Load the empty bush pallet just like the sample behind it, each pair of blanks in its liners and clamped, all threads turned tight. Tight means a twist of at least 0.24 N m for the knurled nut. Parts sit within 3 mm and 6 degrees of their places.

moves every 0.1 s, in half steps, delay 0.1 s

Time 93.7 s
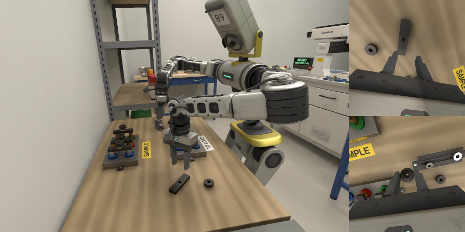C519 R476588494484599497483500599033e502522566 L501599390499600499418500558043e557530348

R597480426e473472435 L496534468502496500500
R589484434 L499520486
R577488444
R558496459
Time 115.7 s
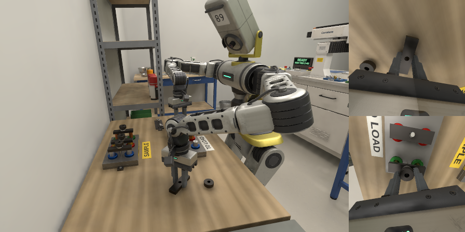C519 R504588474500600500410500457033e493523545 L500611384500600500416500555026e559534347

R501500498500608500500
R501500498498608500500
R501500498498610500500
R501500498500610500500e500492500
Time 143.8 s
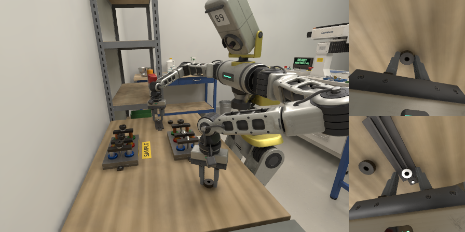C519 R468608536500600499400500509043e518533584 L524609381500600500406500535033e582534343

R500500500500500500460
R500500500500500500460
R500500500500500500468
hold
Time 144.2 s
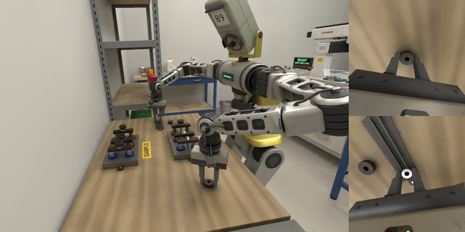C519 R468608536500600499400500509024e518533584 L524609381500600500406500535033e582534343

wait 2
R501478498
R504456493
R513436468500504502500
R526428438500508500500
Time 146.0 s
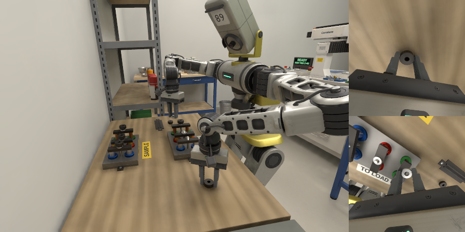C519 R496581470500600500419500559024e493518541 L524609381500600500406500535033e582534343

R547496385498526500500
R546506389500522500500
R540522405500516500500
R531536426498510500500
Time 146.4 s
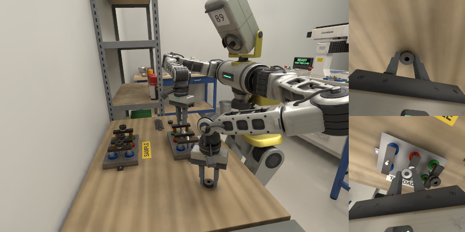C519 R506580446500600501432500574024e493516516 L524609381500600500406500535033e582534343

R518540456498506500500
R508534482
R501520496
hold
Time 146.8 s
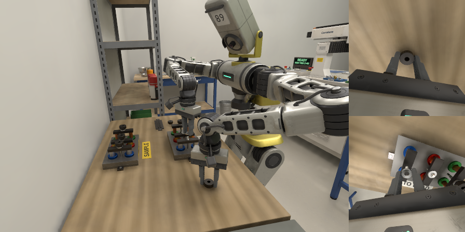C519 R511588435500600500436500577024e495521504 L524609381500600500406500535033e582534343

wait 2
R498500500
R498502500
R498504500
R498508500
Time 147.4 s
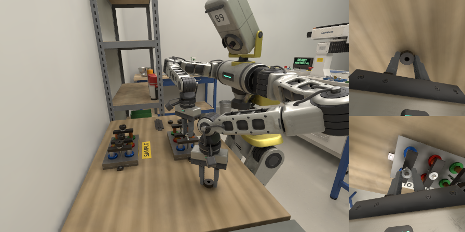C519 R510589435500600500436500577024e495521504 L524609381500600500406500535033e582534343

R500510500
R500510500
R500508500
R500508500
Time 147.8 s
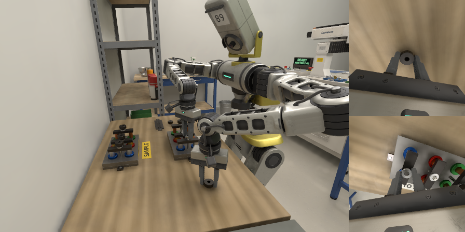C519 R510591435500600500436500577024e495522504 L524609381500600500406500535033e582534343

R500510500
R500510500
R500508500
R500506500
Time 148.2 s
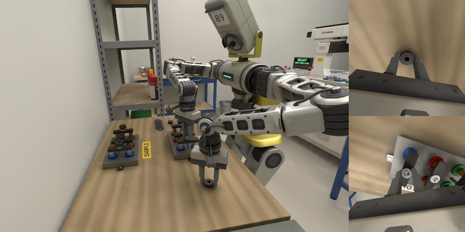C519 R510593435500600500436500577024e495523504 L524609381500600500406500535033e582534343

R500504500500500500514
hold
hold
hold
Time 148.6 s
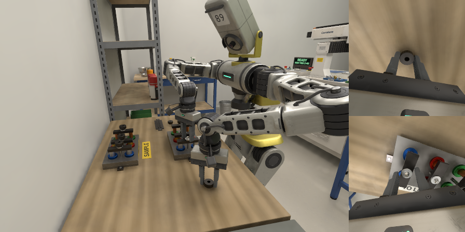C519 R510594435500600500436500577038e495524504 L524609381500600500406500535033e582534343

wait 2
R500482502
R498462509500498500500
R491448537500486500500
R483446570500472500500 L500496500
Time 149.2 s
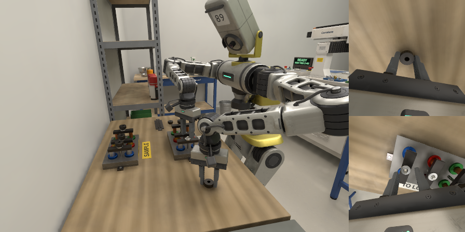C519 R510588436500600500435500576038e494522505 L524609381500600500406500535033e582534343

R476460595500456500500 L499484504
R475478603500442500512 L497466513500498500500
R476492601500434500500 L490454542500496500500
R478498594502432500500 L481446573500492500500e437484504
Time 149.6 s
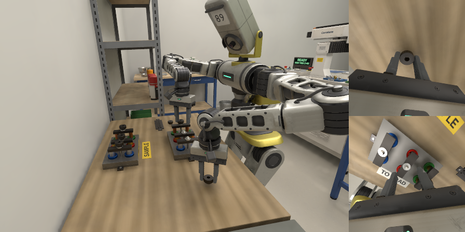C519 R505581456499600499412500548050e492517524 L524605383500600500406500534033e582534343

R479502588502432500500 L476448593500488500500
R480504583502432500500 L474452599500486500500
R481506579502432500500 L473458604500484500500e387478535
R481506579500432500500 L473460606500482500500e387472543
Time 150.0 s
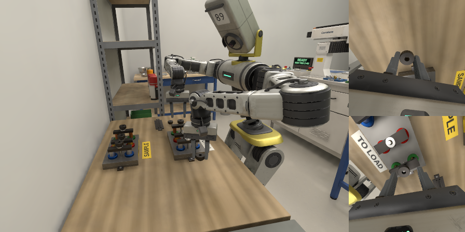C519 R501581475500600500400500500050e493519544 L519594403500600500403500526033e565530345

R479506580500432500500 L473462606500482500500e390472555
R479506582502432500500 L474466601502482500500e400476562
R481508581502432500500 L477476590502486500500
R480510583500432500500 L480486575502490501500
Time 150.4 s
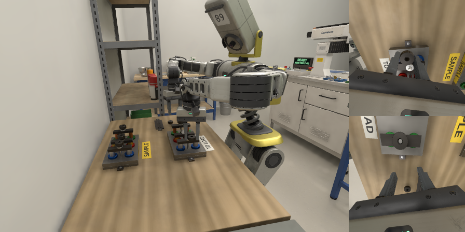C519 R496583492500600500412500452050e500522562 L513586425501600500401501513033e541525357

R478518592500432500500 L487500553
R477526597502432500500e562514575 L493508531500498500500
R477540597502438500500 L497508513
R475552591500448502500
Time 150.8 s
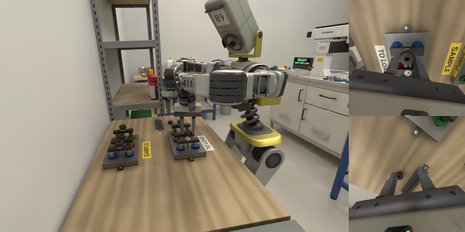C519 R491587512500600500446500416050e512526579 L510587435500600500400500509033e531524366

R483562572500466500500
R489564548502482500500
R494552524
R498538509
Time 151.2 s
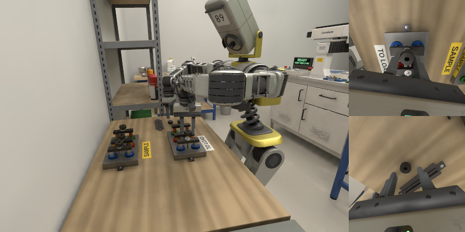C519 R488600525501600500466500406050e522531588 L510587435500600500400500509033e530524366

R500520502
R500506500
hold
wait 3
R502502500 L500502500
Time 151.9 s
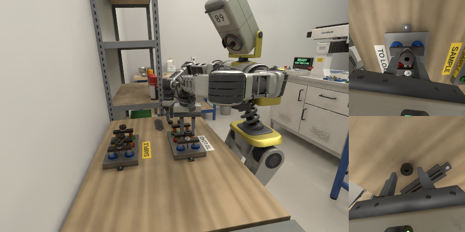C519 R488604526500600500465500406050e522533588 L510587435500600500400500509033e531524366

R502506500 L500504500
R502508500 L500506500
R500510500 L500506500
R500512500 L500506500
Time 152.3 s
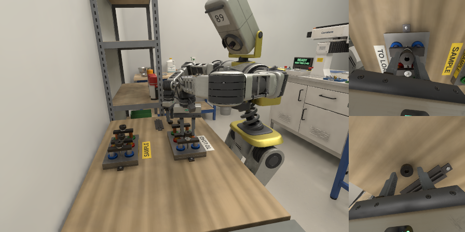C519 R488605526500600500465500406050e522533588 L510588435500600500400500509033e530525366

R500512500 L500506500
R500512500 L500504500
R500510500 L500504500
R500510500
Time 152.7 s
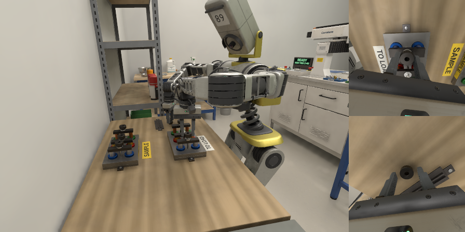C519 R488608526500600500465500406050e521534587 L510589435500600500400500509033e530525366

R500510500
R500508500
R500506500
hold
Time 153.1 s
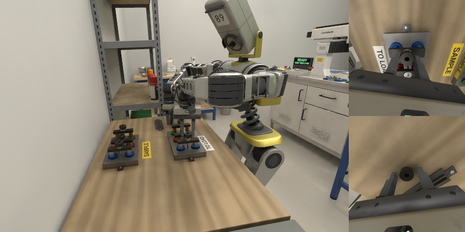C519 R488609526500600500465500406050e521535587 L510589435500600500400500509033e530526366

hold
R500498500500500500460
R500498500500500500460
R500500500500500500460
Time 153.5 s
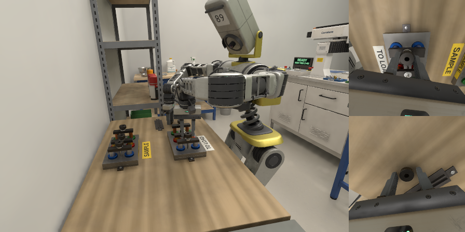C519 R488610526500600500465500406033e521535587 L510589435500600500400500509033e530526366

R500500500500500500490
R500500500500500500490
R500500500500500500490
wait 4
L500500500500544500500
L500500500500588500500e500494500
L500500500500606500500
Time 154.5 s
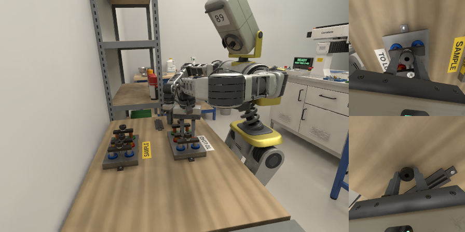C519 R488610526500600500465500406033e521535587 L510589435500600500405500531033e530526366

L500500500500608500500
L500500500500608500500
L500500500500608500500
L500500500500608500500e500500500
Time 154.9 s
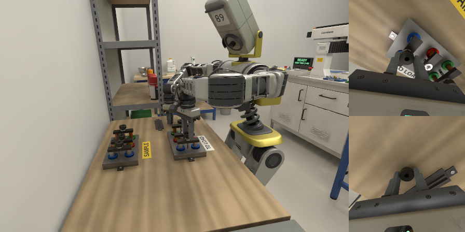C519 R488610526500600500465500406033e521535587 L510589435500600500455500589033e530526366

L500500500500608500500
L500500500500608500500
L500500500500608500500e501498498
L500500500500610500500
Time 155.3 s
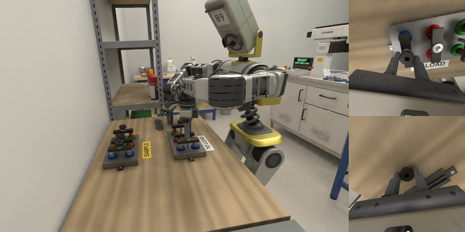C519 R488610526500600500465500406033e521535587 L510589435500600500532500595033e530526366

L500500500500610500500
L500500500500608500500
L500500500500608500500e500498500
L500500500500608500500
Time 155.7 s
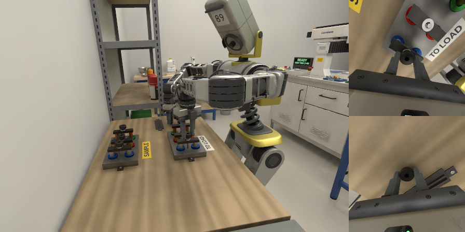C519 R488610526500600500465500406033e521535587 L510589435500600500591500542033e531527366

L500500500500608500500
L500500500500608500500
L500500500500608500500e501496498
L500500500500608500500
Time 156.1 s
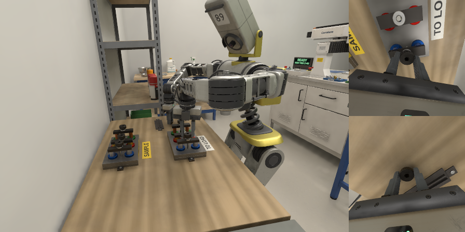C519 R488610526500600500465500406033e521534587 L510589435500600500594500465033e531527366

L500500500500608500500
L500500500500608500500
L500500500500608500500e500498500
L500500500500610500500
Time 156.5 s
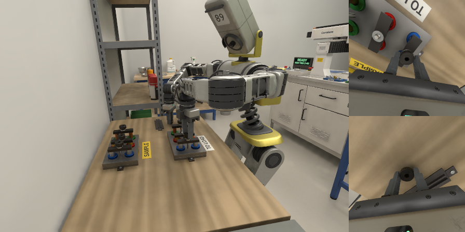C519 R488610526500600500465500406033e521535587 L510589435500600500540500408033e531527366

L500500500500610500500
L500500500500608500500
L500500500500608500500e499500502
L500500500500608500500
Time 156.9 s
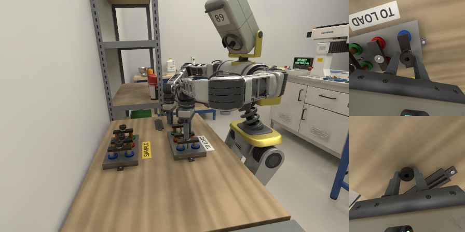C519 R488610526500600500465500406033e521535587 L510590435500600500462500407033e530527366

L500500500500600500500
L500500500500564500500
L500500500500524500500
hold
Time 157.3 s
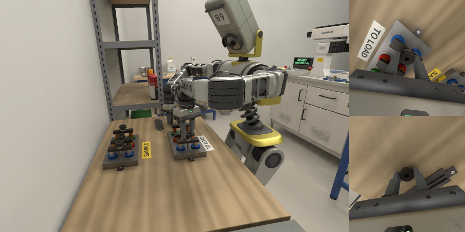C519 R488610526500600500465500406033e521534587 L510590435500600500417500443033e530528366

hold
L500500500500454500510e501492498
L500500500500408500509
L500500500500388500500
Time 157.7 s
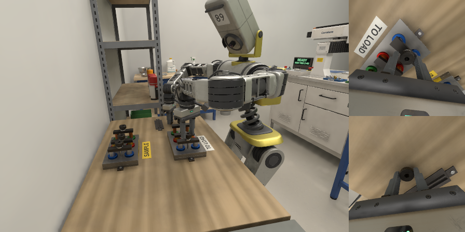C519 R488610526500600500465500406033e521535587 L510590435500600500432500427044e530527366

L500500500500386500500
L500500500500386500500e500498500
L500500500500388500500
L500500500500388500500
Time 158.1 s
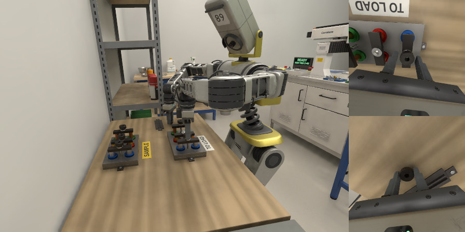C519 R488610526500600500465500406033e521535587 L510590435500600500509500400042e530527366

L502500500500388500500e501496498
L502500500500386500500
L500500500500386498500
L500500500500388498500e499496502
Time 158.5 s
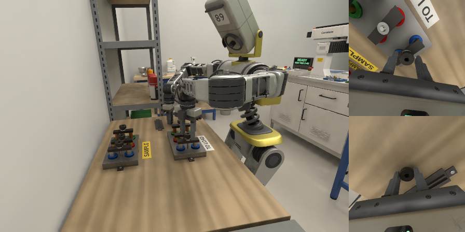C519 R488610526500600500465500406033e521535587 L510590435500600500580500440042e531527366

L500500500500388500500
L500500500500386500500
L500500500500386500500
L500500500500388500500e500496500
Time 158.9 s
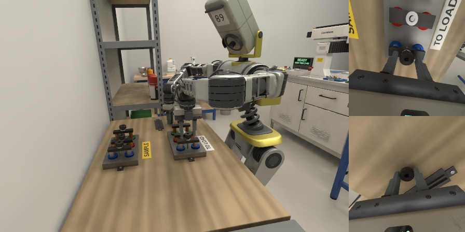C519 R488610526500600500465500406033e521535587 L510590435500600500598500519042e531527366

L500500500500388500500
L500500500500388500500
L500500500500386500500
L500500500500386500500e500494500
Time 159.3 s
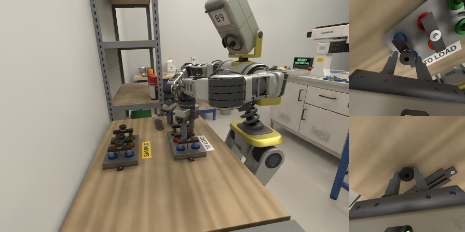C519 R488610526500600500465500406033e521535587 L510590435500600500553500585042e530527366

L500500500500388500500
L500500500500388500500
L500500500500402500460
L500500500500480500460
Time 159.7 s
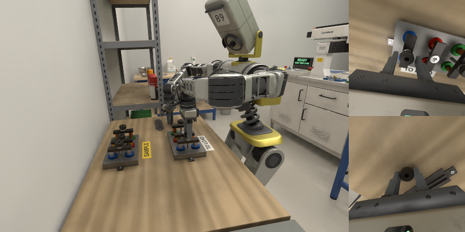C519 R488610526500600500465500406033e521535587 L510590435500600500473500596042e530526366

L500500500500564500462e501494498
L500500500500604500500
L500500500500612500500
L500500500500614500500
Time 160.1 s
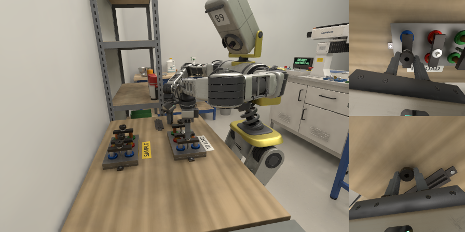C519 R488610526500600500465500406033e521535587 L510590435500600500516500599033e530526366

L500500500500614500500
L500500500500614498500e499496502
L500500500500612498500
L500500500500612500500
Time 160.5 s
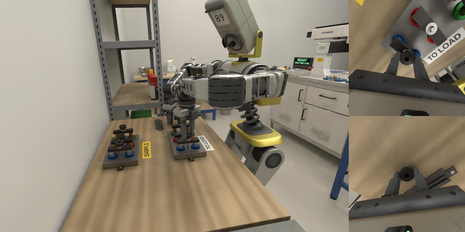C519 R488610526500600500465500406033e521535587 L510590435500600500584500554033e530526366

L500500500500614500500
L500500500500614500500e500498500
L500500500500614500500
L500500500500612500500
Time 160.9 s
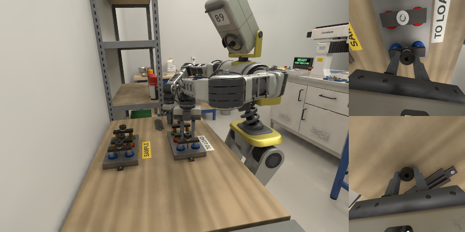C519 R488610526500600500465500406033e521535587 L510590435500600500597500474033e531527366

L500500500500612500500
L500500500500614500500e499496504
L500500500500614500500
L500500500500614500500
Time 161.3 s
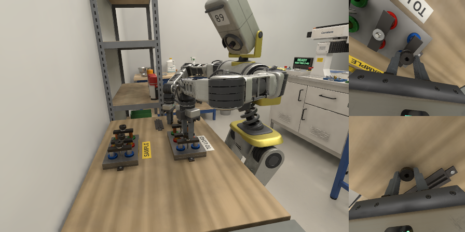C519 R488610526500600500465500406033e521535587 L510590435500600500545500411033e531527366

L502500500500612500500
L502500500500612500500e500498500
L502500500500614500500
L502500500500614500500
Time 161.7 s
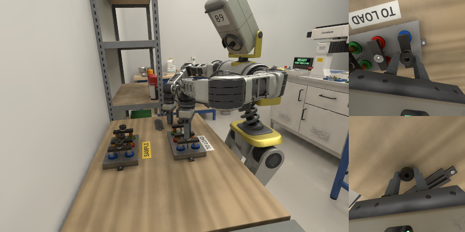C519 R488610526500600500465500406033e521535587 L510590435500600500465500406033e531527366

L502500500500606500500
L500500500500566500500
L500500500500524500500
hold
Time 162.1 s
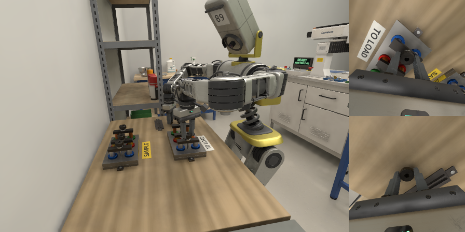C519 R488610526500600500465500406033e521535587 L510590435500600500418500443033e530528366

hold
L502500500500454500510e501492498
L502500500500408500500
L500500500500388500500
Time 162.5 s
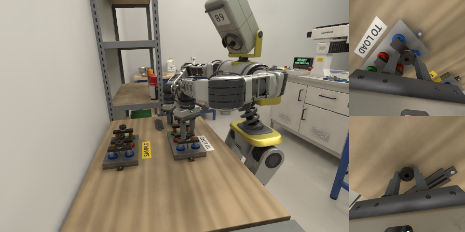C519 R488610526500600500465500406033e521535587 L510590435500600500432500427043e531527366

L498500500500388500500
L500500498500388500500e500494502
L500500500500386500500
L500500500500386500500
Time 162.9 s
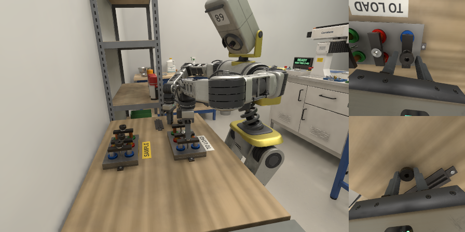C519 R488610526500600500465500406033e521535587 L510590435500600500508500400043e531527366

L500500500500388500500
L500500500500388500500e499498502
L500500500500386498500
L500500500500386498500
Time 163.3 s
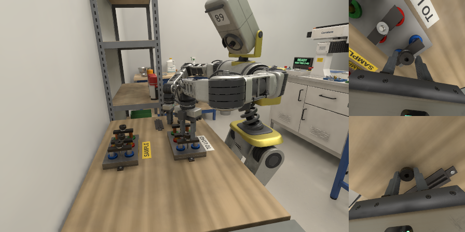C519 R488610526500600500465500406033e521535587 L510590435500600500579500439043e531527366

L500500500500388500500e500498500
L500500500500388500500
L500500500500386500500
L500500500500386500500e500498500
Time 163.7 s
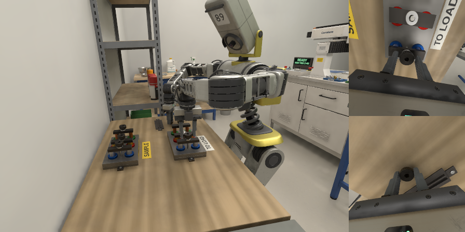C519 R488610526500600500465500406033e521534587 L510590435500600500598500518043e531527366

L500500500500388500500
L500500500500388500500
L500500500500386500500e500498500
L500500500500386500500
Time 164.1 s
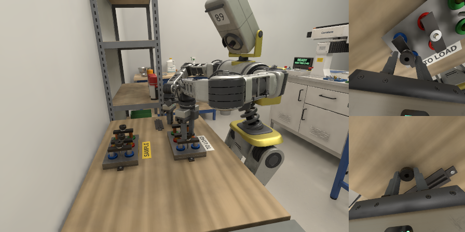C519 R488610526500600500465500406033e521534587 L510590435500600500553500585043e530527366

L500500500500388500500
L500500500500388500500e500496500
L500500500500402500460
L500500500500480500460
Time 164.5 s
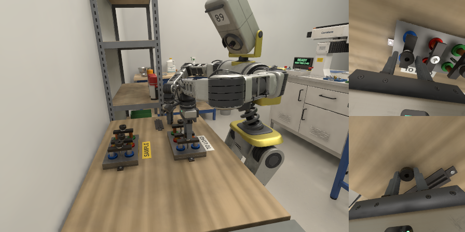C519 R488610526500600500465500406033e521535587 L510590435500600500473500596043e530526366

L500500500500564500462
L500500500500604500500e500500500
L500500500500612500500
L500500500500614500500
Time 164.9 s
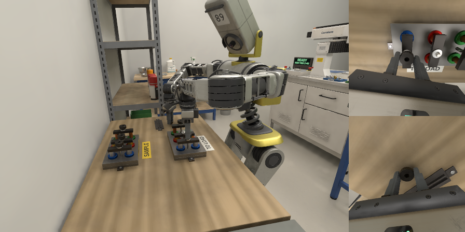C519 R488610526500600500465500406033e521535587 L510590435500600500516500599033e530527366

L500500500500614500500e501498498
L500500500500614500500
L500500500500612500500
L500500500500612500500
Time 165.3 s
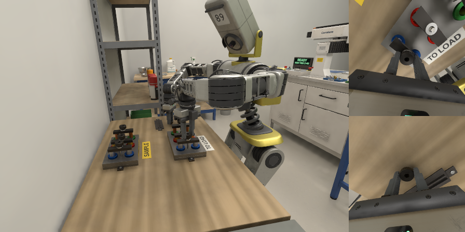C519 R488610526500600500465500406033e521535587 L510590435500600500584500554033e530527366

L500500500500614500500e500496500
L500500500500614500500
L500500500500614500500
L500500500500612500500
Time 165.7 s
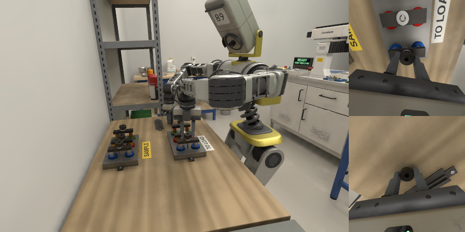C519 R488610526500600500465500406033e521534587 L510590435500600500596500474033e531527366

L500500500500612500500
L500500500500614500500e500496500
L500500500500614500500
L500500500500614500500
